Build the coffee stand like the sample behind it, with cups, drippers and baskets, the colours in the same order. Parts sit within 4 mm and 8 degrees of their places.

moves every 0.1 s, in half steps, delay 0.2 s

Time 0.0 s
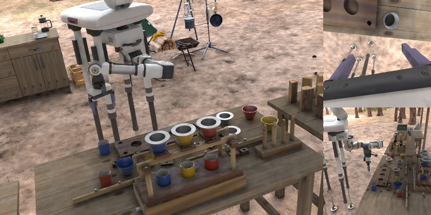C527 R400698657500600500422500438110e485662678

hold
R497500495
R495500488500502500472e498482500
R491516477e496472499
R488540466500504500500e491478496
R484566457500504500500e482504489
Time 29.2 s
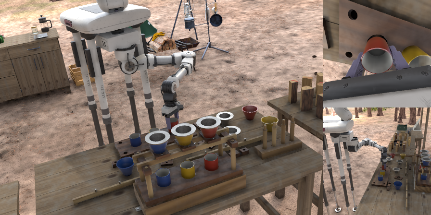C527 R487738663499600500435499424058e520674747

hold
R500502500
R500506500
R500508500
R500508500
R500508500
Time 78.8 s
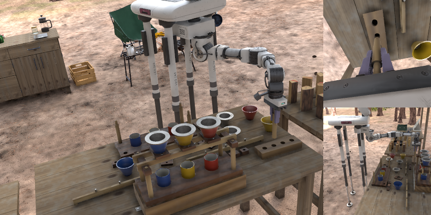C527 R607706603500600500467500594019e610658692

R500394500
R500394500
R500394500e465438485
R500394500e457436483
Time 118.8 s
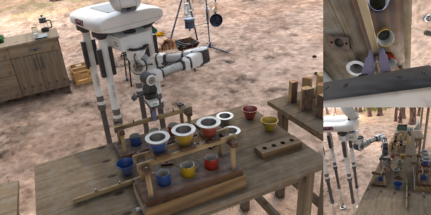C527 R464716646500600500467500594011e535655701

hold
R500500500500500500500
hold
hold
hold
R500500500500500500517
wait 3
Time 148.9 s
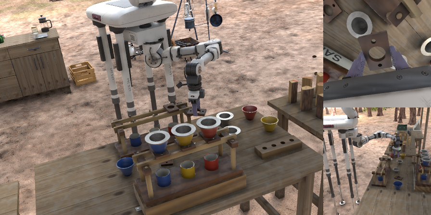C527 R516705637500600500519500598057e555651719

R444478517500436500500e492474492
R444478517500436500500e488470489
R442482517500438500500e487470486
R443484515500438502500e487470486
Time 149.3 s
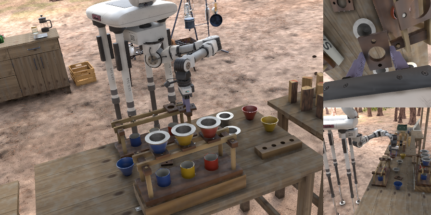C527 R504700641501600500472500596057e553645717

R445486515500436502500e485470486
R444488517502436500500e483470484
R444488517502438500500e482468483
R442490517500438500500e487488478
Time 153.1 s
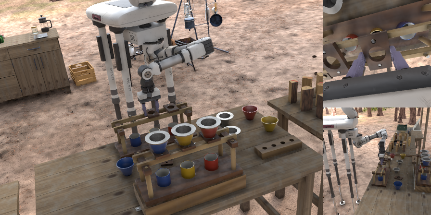C527 R461710654500600501406500466057e540642696

hold
hold
hold
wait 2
R500494498
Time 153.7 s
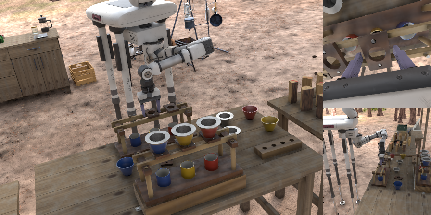C527 R461710654500600501406500466074e540642696

R503482497
R506470485500502500500
R511462466500506500500
R517470440500512500506
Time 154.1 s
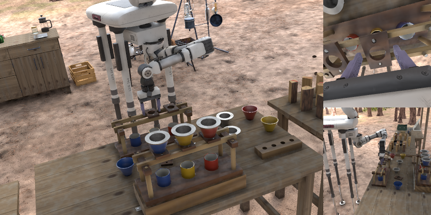C527 R462707653500600501406500466074e540640696

R525490416500518500500
R530514402500520500500e480524466
R529536400500520500500e478528464
R527552406498520500500e478536464
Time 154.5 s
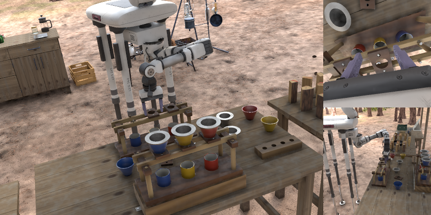C527 R467704636499600501403500478080e538643691

R526566412498520500500e480544466
R526578422498516500500e478550466
R521586431499514498500e475550467
R516588444498512500500e480550474
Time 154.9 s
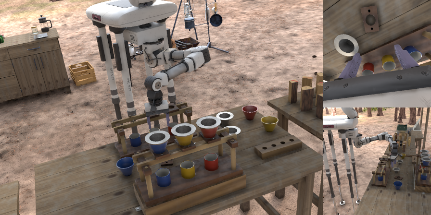C527 R472717617499600501400499491080e533652684

R513588458498510500500e483552479
R509580473498506500500e485544484
R504568484
R502550492498502500500
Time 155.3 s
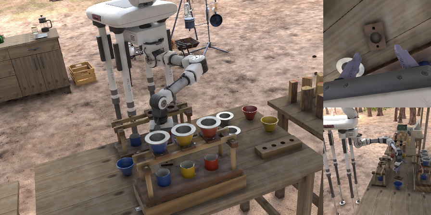C527 R475735608500600501400500498080e528663679

R501534496
R500522500
hold
hold
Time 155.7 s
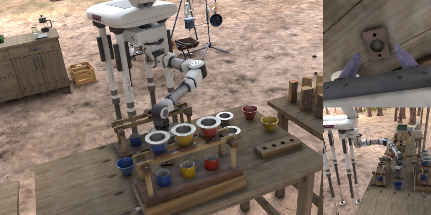C527 R475744607500600501400500499080e528667678

hold
R500506500
R499512498
R499522498
R498528500
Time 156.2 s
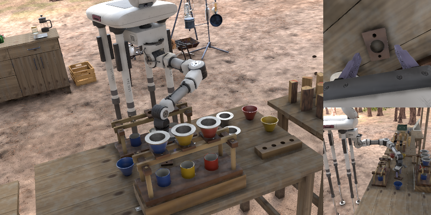C527 R475745607500600500400500499080e527668678

R500532500500498502500e498512500
R500530500
R500524500500500500500
R500516500500502500468
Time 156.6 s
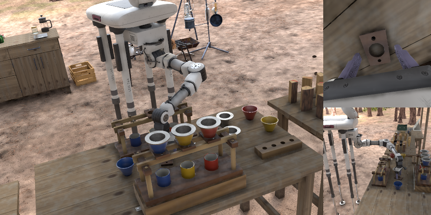C527 R475750607499600500400499498080e527671678

R500506500
R500504500
hold
hold
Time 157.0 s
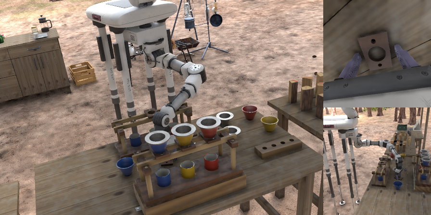C527 R475753607499600501400499499069e527672677

hold
R500488500
R500474500
R500454500500498500500
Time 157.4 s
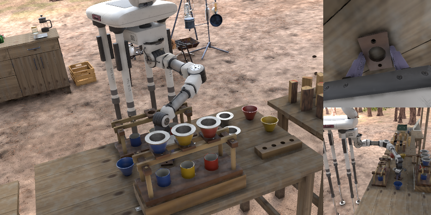C527 R475753607499600501400499499057e527672678

R497436503e507464504
R492418508500498500500
R484406513500496500500e508446508
R476402521500494500500e503442505
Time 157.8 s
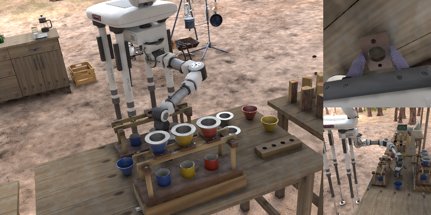C527 R475742607499600500400499498057e528665678

R470404530502492500500e502446507
R462408536502492500500e500452506
R455416540500490500500e497452505
R447422547500488500500e491454502
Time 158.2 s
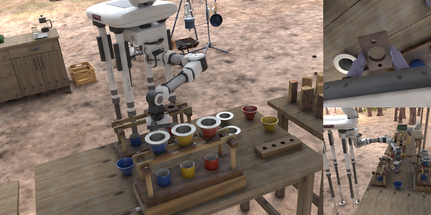C527 R469722612499600500400499493057e529654680

R441430553502486500500e489458501
R438438559502484500500e487460501
R435446562500484500500e484462498
R430458565500484500500e481466495
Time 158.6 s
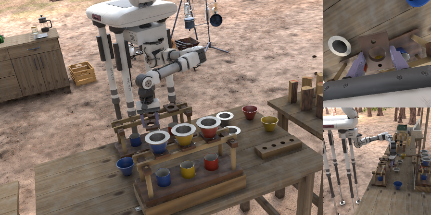C527 R458705623499600500401499484057e527644681

R428470567502484500500e475470492
R431488563502484500500e474482487
R441504555500486500500e478486488
R459522539500490502500
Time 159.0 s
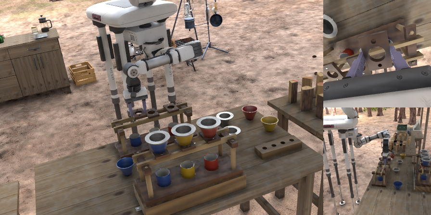C527 R443697637500600500404500472057e522638679

R476534523501494502500
R489534510
R495526503
R500512500
